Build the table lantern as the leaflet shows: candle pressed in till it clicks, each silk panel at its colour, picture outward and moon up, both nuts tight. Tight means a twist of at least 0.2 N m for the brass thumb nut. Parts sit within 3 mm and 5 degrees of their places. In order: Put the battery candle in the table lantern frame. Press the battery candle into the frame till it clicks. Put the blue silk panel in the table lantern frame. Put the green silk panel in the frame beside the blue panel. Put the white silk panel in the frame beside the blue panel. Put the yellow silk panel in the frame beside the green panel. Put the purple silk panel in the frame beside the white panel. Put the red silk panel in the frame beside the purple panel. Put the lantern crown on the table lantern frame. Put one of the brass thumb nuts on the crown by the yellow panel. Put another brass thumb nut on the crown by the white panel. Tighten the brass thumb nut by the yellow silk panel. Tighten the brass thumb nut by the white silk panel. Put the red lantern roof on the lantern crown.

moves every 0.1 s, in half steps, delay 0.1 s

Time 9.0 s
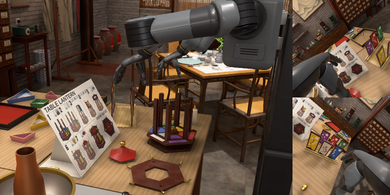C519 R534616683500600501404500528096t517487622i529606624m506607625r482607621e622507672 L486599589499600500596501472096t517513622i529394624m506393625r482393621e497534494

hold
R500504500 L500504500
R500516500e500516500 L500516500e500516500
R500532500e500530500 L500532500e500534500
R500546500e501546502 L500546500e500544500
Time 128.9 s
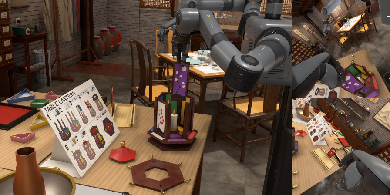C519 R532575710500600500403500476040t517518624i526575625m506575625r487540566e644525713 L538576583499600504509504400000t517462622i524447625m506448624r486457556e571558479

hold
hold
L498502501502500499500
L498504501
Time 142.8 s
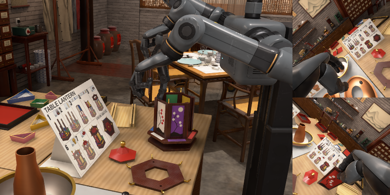C519 R508568572491600500401492509000t516539623i524554625m506555624r487542557e532512661 L504575476499600499595500470039t517481623i526425625m506425624r487460567e611555462

R530500443501500502500
R517500469
hold
hold
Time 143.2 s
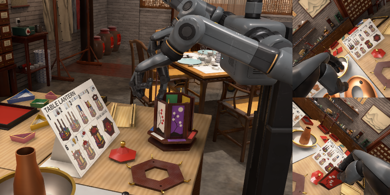C519 R512568564491600501401491509000t516539623i524554625m506555624r487542557e530511652 L504575476500600500595500470039t517481623i526425625m506425624r487460567e611555462

hold
R500500500
B497500496
B486500485
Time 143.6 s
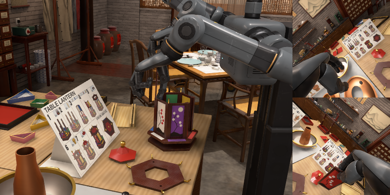C519 R512568564491600501401491510000t516539623i524554625m506555624r487542557e531511652 L504575476500600500595500469039t517481623i526425625m506425624r487460567e611555462

Rt509538479r500501500 B471501471
R509496507 L508494508 B457501459
L515490509 B448502452
B443502446
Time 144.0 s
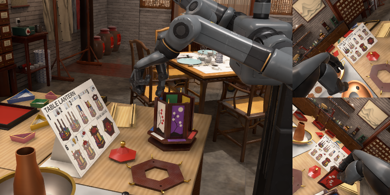C519 R526568578491600502403491522000t516539623i524554625m506555624r486543556e555511662 L506575492500600500591500458039t517481623i526425625m506425624r487460567e612555463

B443502444
R497500497500502500500 B448502448
B457501455
R493502499 B470501469
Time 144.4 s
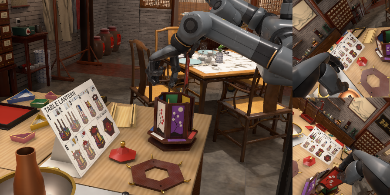C519 R549567592491600503408490538000t516539623i524554625m506555624r486543557e590511671 L516574509499600500583501444039t517481623i526425625m506425624r487460567e614555465

B484500485
R493504499 L493504499
L492504497
hold
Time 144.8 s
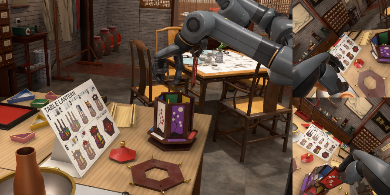C519 R553568593491600503409491540000t516539623i524554625m506555624r486543557e596511671 L518575511499600500582500442039t517481623i526425625m506425624r487460567e616555465

hold
hold
R506498504 B500500500
R501502506
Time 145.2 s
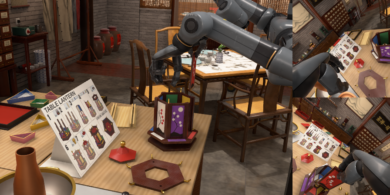C519 R553568593491600503409491540000t516539623i524554625m506555624r486543557e596511671 L518574512499600500582500442039t517481623i526425625m506425624r487460567e615555465

R496518506
R495534504
R499538503
R501532502
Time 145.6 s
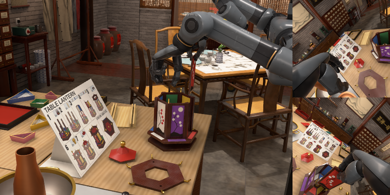C519 R552574594491600503409491540000t516539623i524554625m506555624r486543557e595514672 L517575511499600500582500442039t517481623i526425625m506425624r487460567e615555465

R503516501
R503504501
hold
hold
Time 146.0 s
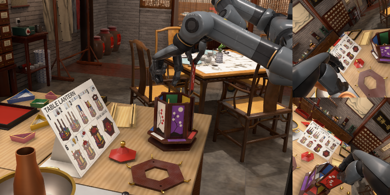C519 R552576594491600503409491540000t516539623i524554625m506555624r486543557e594515672 L518575512499600500582500442039t517481623i526425625m506425624r487460567e615555465

hold
R500502500
R500504500499502498500
R500508500
R500510500497502499500
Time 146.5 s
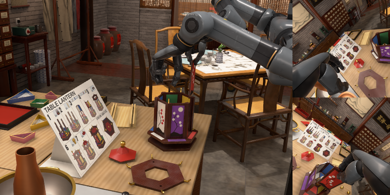C519 R552577594492600503409492541000t516539623i524554625m506555624r486543557e594516672 L518575512499600500582500442039t517481623i526425625m506425624r487460567e615555465

R500510500
R500510500498502501500
R500510500
R500510500
